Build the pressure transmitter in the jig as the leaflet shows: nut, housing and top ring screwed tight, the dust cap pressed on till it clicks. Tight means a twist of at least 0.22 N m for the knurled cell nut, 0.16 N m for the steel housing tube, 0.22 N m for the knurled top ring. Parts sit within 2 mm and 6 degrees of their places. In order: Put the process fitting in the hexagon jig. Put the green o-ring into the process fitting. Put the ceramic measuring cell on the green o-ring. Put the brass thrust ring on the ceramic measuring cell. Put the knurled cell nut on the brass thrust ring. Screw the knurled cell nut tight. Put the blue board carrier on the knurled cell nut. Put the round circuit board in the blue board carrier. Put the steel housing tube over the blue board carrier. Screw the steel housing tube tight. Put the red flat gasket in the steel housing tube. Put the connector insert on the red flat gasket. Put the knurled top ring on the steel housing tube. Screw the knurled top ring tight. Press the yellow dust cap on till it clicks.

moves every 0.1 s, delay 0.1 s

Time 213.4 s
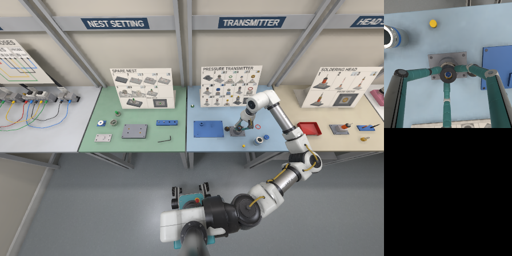C564 R578710359500600500420500560031t500478699i521510699m481509699e626659287

hold
R497498498500504500500i481494494m518487493
hold
hold
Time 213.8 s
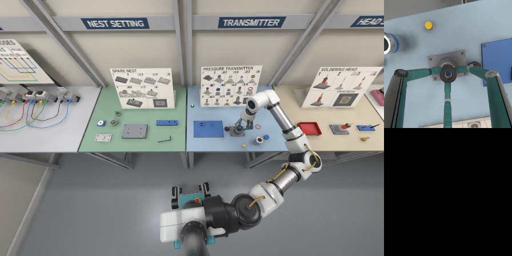C564 R578710359500600500425500566031t500478699i520512699m482510699e625659287

hold
R497499498500507500500
R497499498500513500500
R497499498500513500500
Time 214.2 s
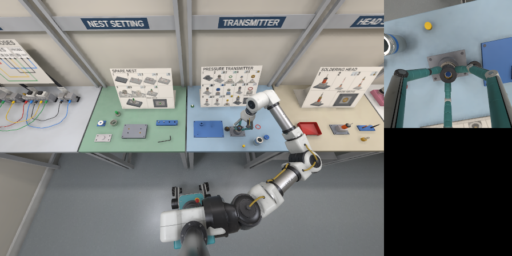C564 R578710359500600500427500568031t500478699i520511699m482511699e625659287

Rt499514496m516486493
Rt499514496m515485494
hold
Rt499514496i481497495
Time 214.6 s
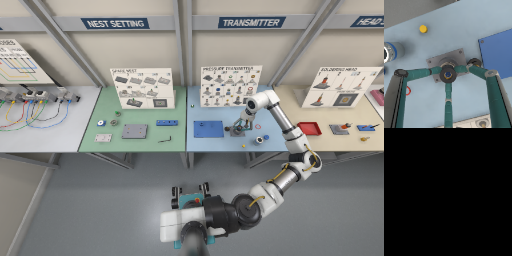C564 R578710359500600500434500575031t500478699i520510699m482512699e625659287

hold
Rt500507498i490499498m508492497
Rt500501500i501500500m501500500
R498498499500497500500t500499500m499500500
R498499499500493500500t500499500i502501500m499500500
R498499499500478500500t500498500m499501500
R499498499500457500500t500498500i502502500m498501500
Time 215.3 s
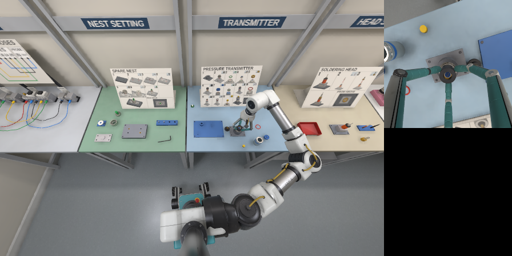C564 R578710359500600500431500573035t500475699i521511699m480513699e626659287

R499498499500438500500t500495500i504503500m495503500
R499498499500428500500t500495500i504503500m495502500
R499498499500424500500t500497500e502498497
R499498499500423500500m498500500
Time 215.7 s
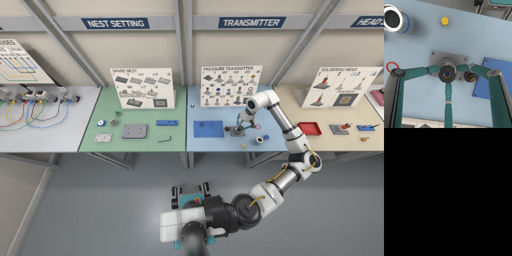C564 R578710359500600500401500513047t500470699i526514699m475516699e626659287

R500498499500422500500i500501500
R500498499500422500500
R499498499500421500500
R499498499500421500500
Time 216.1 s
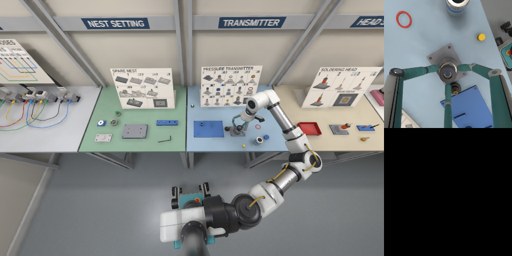C564 R578710359500600500427500432048t500469699i526515699m474515699e626658287

R499498499501435500500
R499498499501458500500
hold
hold
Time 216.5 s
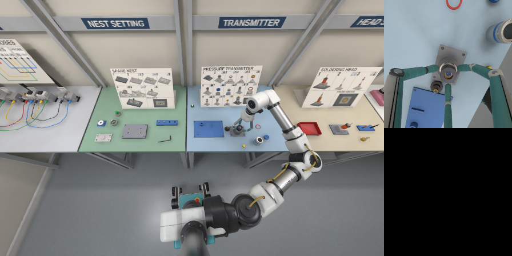C564 R578710359500600500485500401048t500469699i526515699m474515699e626658287

hold
hold
R499499498500501499500t500502500i498499500m502498500
R499499498500503499500t500504500i496498500m504497500
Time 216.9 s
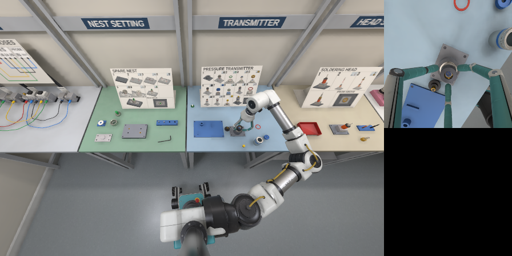C564 R578710359500600500488500401047t500470699i526515699m474515699e626658287

R499499499500508499500i496498500
R499499499500513500500t500504500i496498500m504498500e501497499
R499499499500518500500t500504500i496498500m504498500
R499499499500521500500t500504500i496498500m504498500
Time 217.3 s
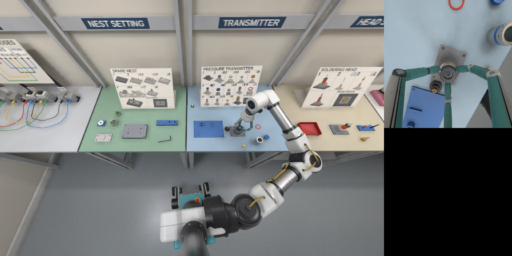C564 R578710359500600500476500403036t500476699i522513699m479512699e626658287

R499499499500523500500t500504500i501500500m504498500
R499499499500524500500t500501500i498499499m501499499
R499499499500524500500t500506498i490495497m508494497
R500499498500524500500t500510497i484492495m513491495
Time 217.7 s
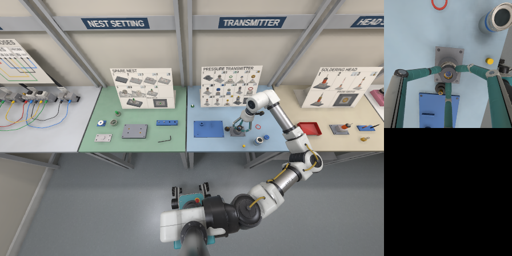C564 R578710359500600500451500413034t500477699i521511699m481512699e626658287

R499499499500524500500
R499499499500525500500t500510497i483494495m513490495
R499499499500525500500t500512497i480495495m513488495
R499498498500524500500t500513496i477496494m513485494
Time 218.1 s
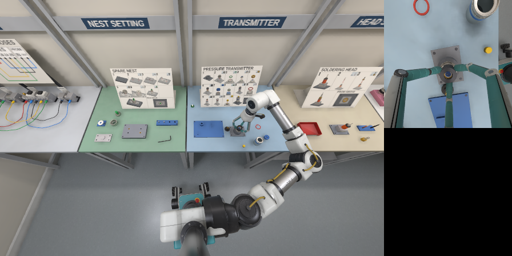C564 R578710359500600500430500429032t500478699i522508699m484514699e626658287

R499498498500519500500t500514496i476496493m513483494
R499498499500514500500i477497494m512481494
R499498499500511500500i478499494m512480494
R499498499500510500500i477499494m511478494
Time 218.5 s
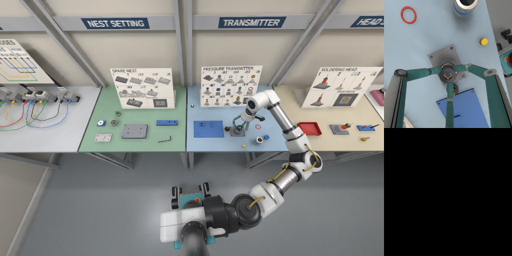C564 R578710358500600500418500443031t500478699i520508699m485515699e626658287

R499498499501509500500
R499499499500499500500i477501494m510476494
hold
hold
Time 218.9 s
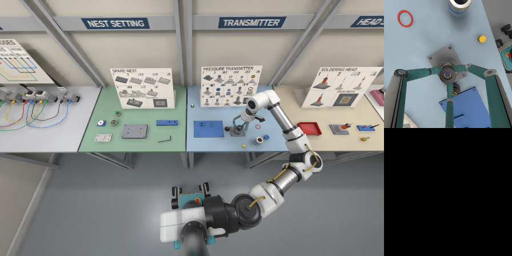C564 R578710358500600500417500445031t500477699i520509699m484514699e626658287

hold
hold
Ri484496495m516480492
R498499500500502500500
R498499501501507500500
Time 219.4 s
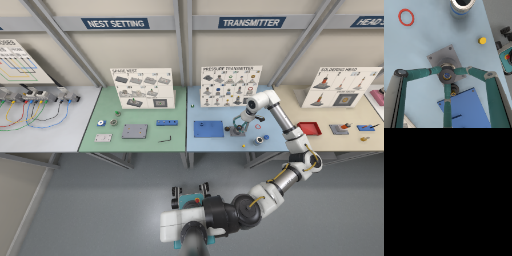C564 R578710358500600499417500444031t500477699i515512699m479511700e626658287

R498499501501513500500i485495495
R498499501501518500500
R498499501501521500500
R498499501501522499500
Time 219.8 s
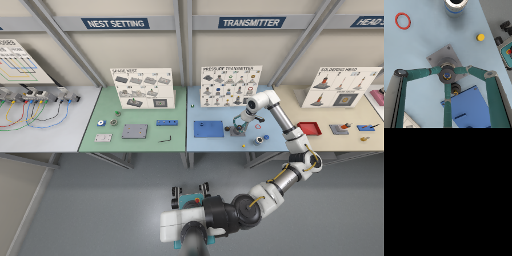C564 R578710359500600500410500456031t500477699i518510699m481512700e626658287

R498499500500521500500
R498498499500515500500i478498494m518486492
R498498499500509500500m519495494
Rm520496494
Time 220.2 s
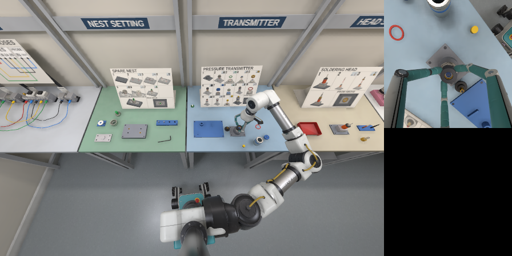C564 R578710359500600500403500474031t500479698i522510699m479502698e626659287

hold
R497499498t500511497i475497493m520496494
Ri477493493m519497494
R497499498500503500500
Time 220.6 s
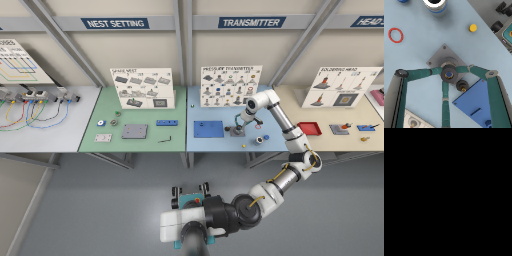C564 R578710359500600500403500477031t500480698i521513699m480504699e625659287

R497499498500508500500i478492493m520498494
R497498498500513500500i478491493m521499494
R497498497500516500500
R497498497500517500500
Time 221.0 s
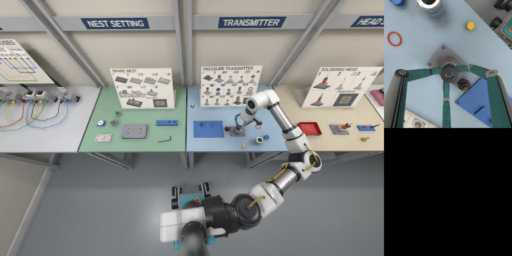C564 R578710359501600500401501488031t500480698i523511700m482507699e625659287

R497499497500517500500
R497499497500520501500
R497499498500526501500t500510497i474496493m520495494
R497499498500531501500
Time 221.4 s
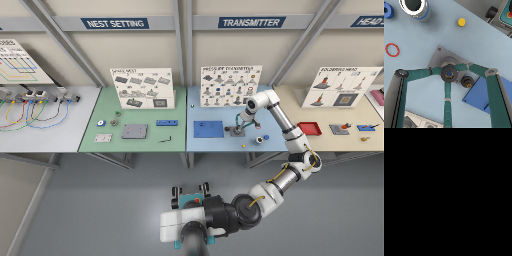C564 R578710359500600501400500506031t500480698i524508700m483510699e625659287

R497499498500534500500i472500492m519492493
R497499498500535500500
R496498498500536500500t500509497i471504492m516487493
R497498499500536500500m515483493
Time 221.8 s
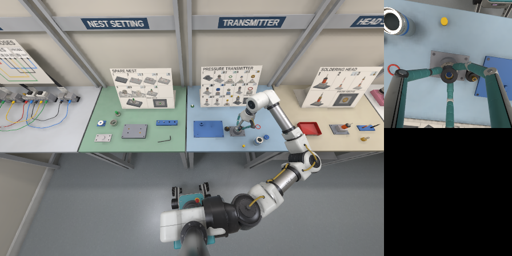C564 R578710359500600500409500542031t500480698i523504699m484516699e625659287

R497499500500536500500t501510497i473503493m516481493
R498499500500530500500t501513497i475500493m515482493
R499499499500520500500t501516496i487490496m512484495
Ri501485499m508484495
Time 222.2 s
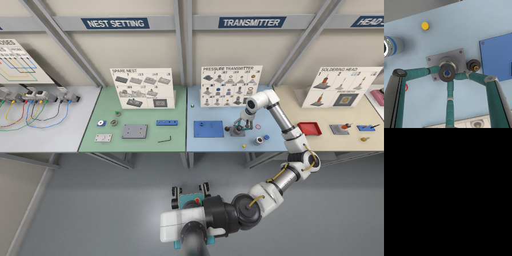C564 R578710359501600500432500573028t500475699i504519696m489514698e625660287

Ri505484500m505483496
Ri504482499m504482496
R498499496i502481498m503483496
Ri501480498
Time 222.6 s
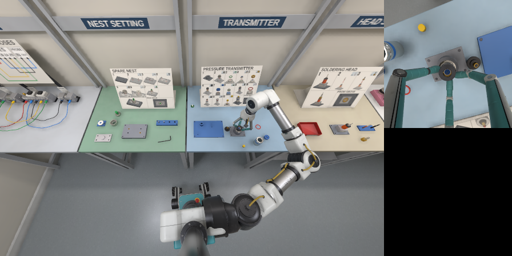C564 R578710359500600501434500576027t500474699i509517697m487508698e625660287

R499498499500500500500i501479497m505489497
Rt500518495i501477497m507494497
hold
Ri499477496m506497498
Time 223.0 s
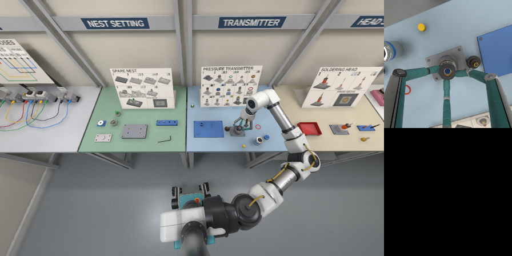C564 R578710360500600501435500576027t500474699i511516698m486505697e625660287

R498499497
R499498499500500500500
hold
hold
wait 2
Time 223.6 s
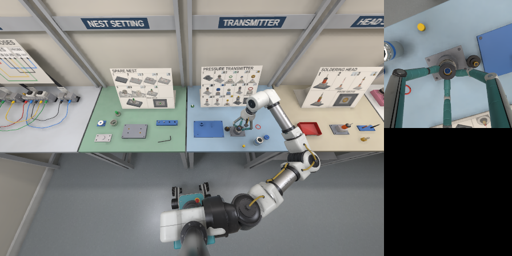C564 R578710360500600501435499576027t500474699i512516698m487505697e625660287

R498500496500498500500t500510497i496490498m502498499
R497500494500497500500t500501500i500499500m501500500
R497500494499493500500t500499500i501500500m499500500
R498500495499486500500t500498500i503500500m499500500
R498500497499468500500t500498500i504499500m500501499
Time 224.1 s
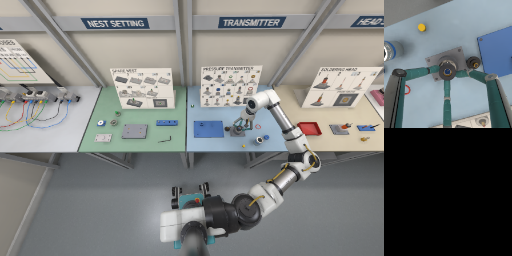C564 R578710359500600501432499573032t500472699i512518698m484506698e625660287

R499499497500449499500t500498500i503500500m500501499
R499499498500435499500t500496500i509501501m494506500
R499498498500428499500t500498500i512499501m491509501
R499498499500426500500i510498501m491509501
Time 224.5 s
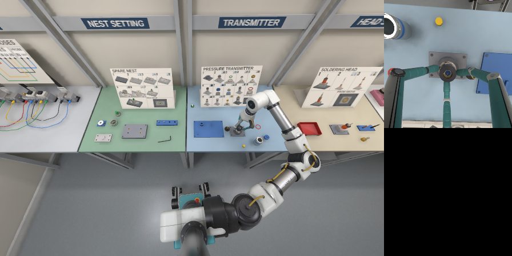C564 R578710359500600500403500526042t500469699i520518698m479511698e626660287

R499498499500426500500t500501500i504498501m496504501
R499498499500426500500m500500501
R499498499500425500500
R499498499500425500500i500499500
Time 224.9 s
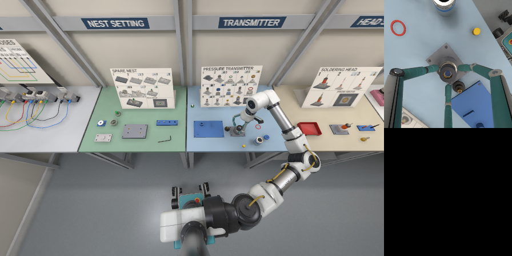C564 R578710359500600500416500446049t500469699i526516700m473516699e626660287

R499498499500429500500e501496499
R499498499500449499500
R500498499501471499500
hold
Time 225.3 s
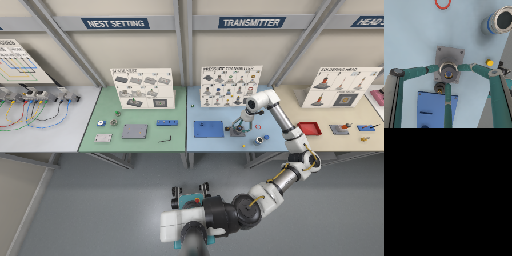C564 R578710359500600500468500405049t500469699i527515700m474516700e626659287

R499499499500496500500
hold
hold
hold
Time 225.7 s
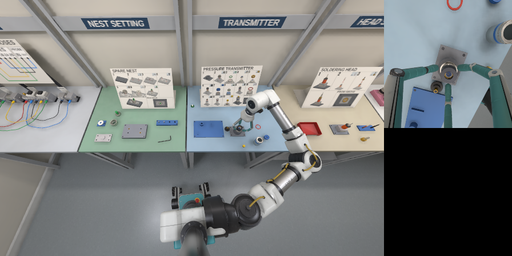C564 R578710359500600500478500402049t500469699i527515700m474516700e626659287

R499498498500501500500t500505500i495497500m504497500
R500498498500503500500
R500499498500508500500t500505500i495497500m504497500
R500499498500513500500t500505500i495497500m504498500
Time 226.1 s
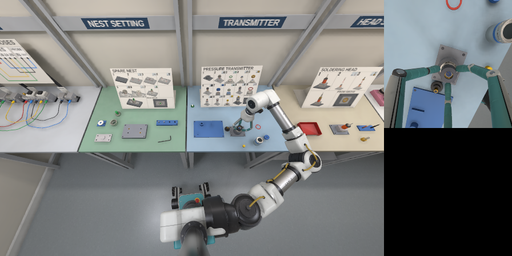C564 R578710359500600500475500403038t500474699i522513700m478513700e626659287

R499499499500521500500t500505500i495497500m504498500
R499499499500527500500t500505500i500500499m504498500
R498500499500531500500t500503499i495498498m504498499
R499500498500532500500t500508497i486494495m510493496
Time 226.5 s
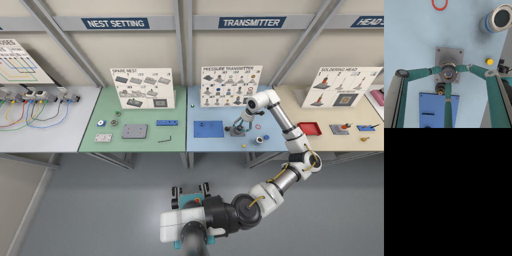C564 R578710359500600500450500413034t500478700i522512699m481512700e626659287

R499500498500533500500t500511496i482492495m512491495
R499499498501533500500t500512496
R499498499501533500500t500513496i481494495m513488495
R499498499500532500500t500515496i478496494m513484494
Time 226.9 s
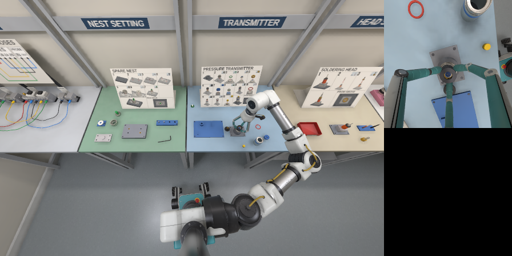C564 R578710359500600500422500437032t500478699i522506699m483514699e626659287

R498498499500527500500i476498494m514483494
R498498499500520500500i475500494m513481494
R498499499500515500500i475503494m513479493
R498499499500513500500i475505494m512477493
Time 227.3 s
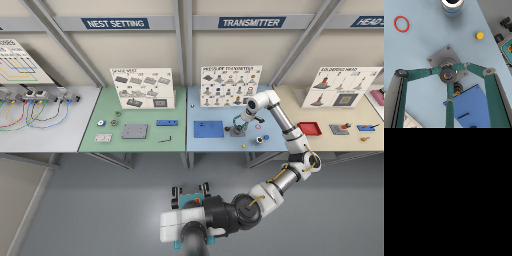C564 R578710358500600500409500459031t500479699i521503699m484516699e626660287

R499498499500499500500i475507494m511476493
hold
hold
hold
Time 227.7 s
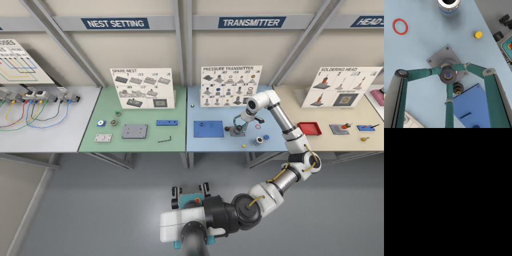C564 R578710358500600500409500458031t500479699i521504699m482515699e626660287

hold
R497499500500507500500
R496499501500514500500
R496499501500519500500
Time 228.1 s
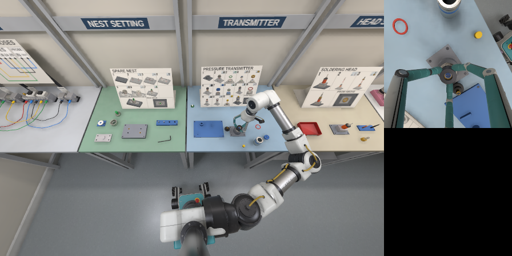C564 R578710358500600500407500463031t500479699i521504699m482515699e625660287

R496498501501521500500
R497498500501522500500i476501494m511476493
R498498499500521500500i479491493m513485493
R498498497500515500500i487482494m514497496
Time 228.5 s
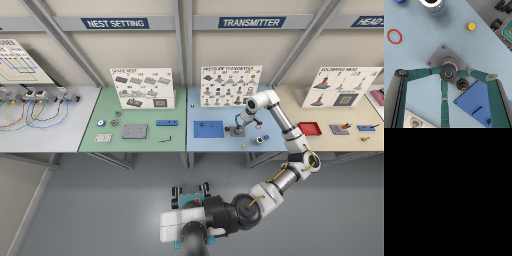C564 R577710359500600501401500486029t500478699i509521698m482497697e625660287

R498499497i494477495m513505498
Ri493475495m513506498
Ri492474494m513506498
Rt500515495i491472493m512506498
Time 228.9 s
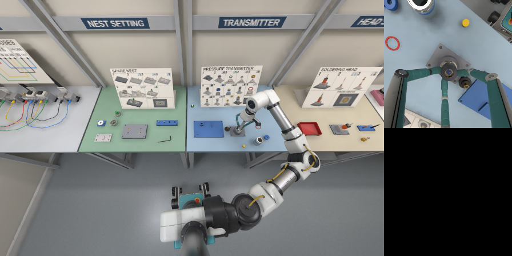C564 R577710359500600501400500493028t500478699i515519700m485501697e625660287

Ri490472492m511507498
R499500497499502500500
R500500496499506500500i488473492m509506499
R500500496499510500500
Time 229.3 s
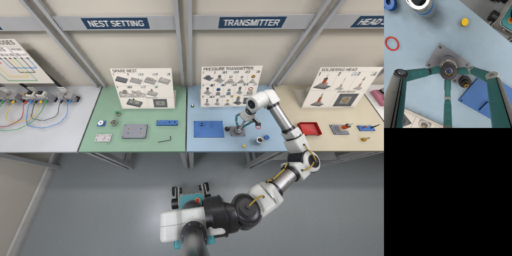C564 R577710359500600501400500496028t500477699i518516700m488509697e626660287

R500500496499512500500t500517495m505498499
R500500496500510499500
R500500496500506499500
Rm503497499
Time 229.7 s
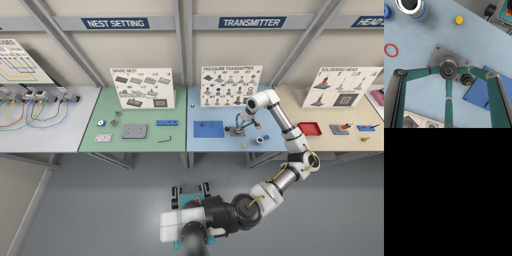C564 R577710359500600501400500507029t500476699i519515700m489509697e626660287

R500500496499501500500
hold
hold
R500500496500504500500
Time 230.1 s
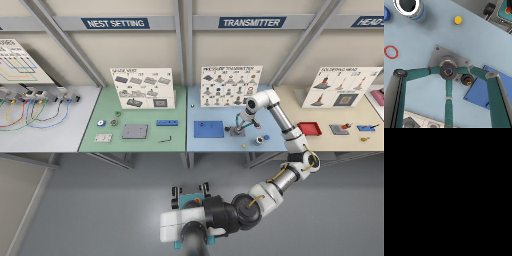C564 R578710359500600501400500508029t500476699i519515700m488509698e626660287

R500500496500508499500t501518495i486475492m502497499
R500500496500511499500
R499500497499512500500
R499500497499509500500t501518495i485476492m502495499
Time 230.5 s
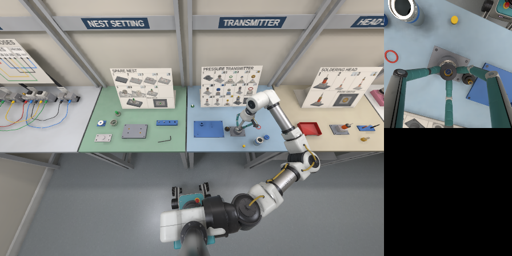C564 R578710359500600501402500519030t500476699i520514700m488510698e626660287

hold
Rt501518495i484478492m501494500
hold
hold
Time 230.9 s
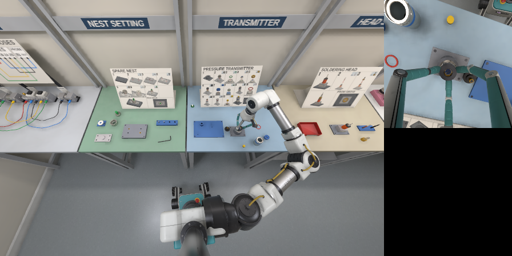C564 R578710359500600500403500523030t500476699i520513700m486509699e625660287

R499500497500504500500
R499500497500508500500
R499500497500511500500t501518495m504498498
R499500497500512499500
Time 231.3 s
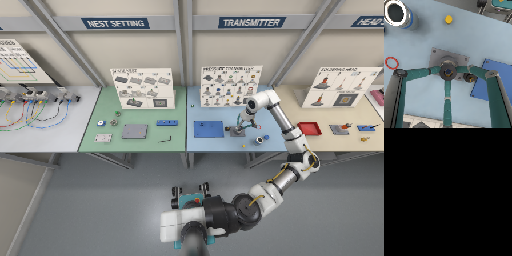C564 R578710359500600501405500530030t500476699i521513700m486508699e626660287

hold
R498499497499505500500
R498499497499502500500
hold
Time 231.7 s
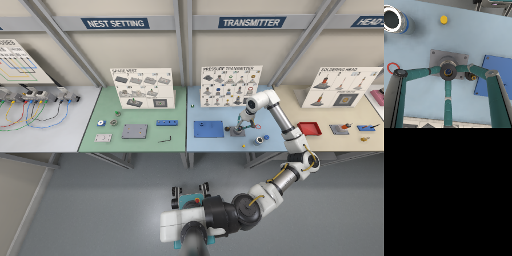C564 R578710359500600500407500537031t500476699i522512700m486509698e625660287

hold
hold
R498499498500504500500
R498499498500508500500t501518495i482481492m504495499
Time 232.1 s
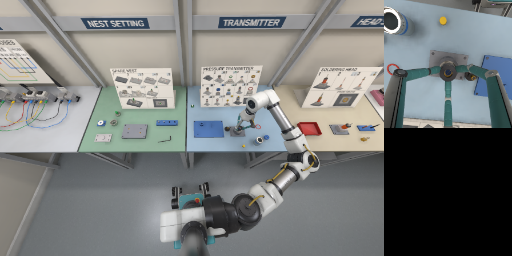C564 R578710359500600500408500539031t500476699i521512700m485509698e625661287

R498499498500511500500
R498499498500511500500
R499499498500508500500
R498499498500505500500t501517495m505493498
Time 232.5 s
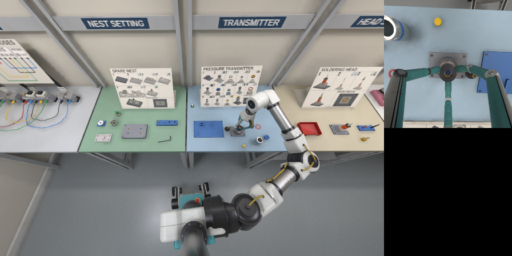C564 R578710359500600500412500548031t500476699i521511700m484510699e625661287

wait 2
Rt501517495i481482491
hold
Rt500509498i490491497m503496499
R499499499500499500500t500501500i500500501m501500500
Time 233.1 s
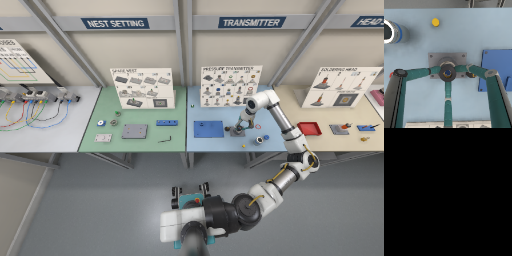C564 R577710359500600500414500551031t500476699i521510699m484510699e625661287

R499499499500496500500t500499500i501500500m499501500
R499499499500492500500t500499500i502500500m498501500
R499499499500478500500t500498500i502500500m498501500
R499498499500457500500t500498500i503501500m498501500
